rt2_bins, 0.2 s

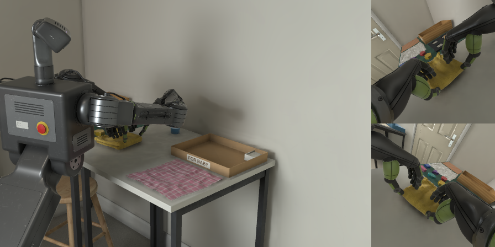R 524 -81 59, -26 22 -94, 0 97 23, 33, tips 15 23 124, 21 71 125, 4 71 125, -13 71 122, -27 73 109. L 436 -58 56, 32 3 -95, -54 -82 -21, 33, tips 15 -23 124, 21 -71 125, 4 -71 125, -13 -71 122, -28 -73 109. Base. Camera -1245 -1026 753, 88 35 -31, 38 -93 2

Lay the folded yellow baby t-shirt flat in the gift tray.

0 127 128 123 128 128 128 167 128 128 128 128 128 128 128 128 128 128 128 128 128 128 128 128 128 123 128 128 128 168 128 128 128 128 128 128 128 128 128 128 128 128 128 128 128 128 128 128
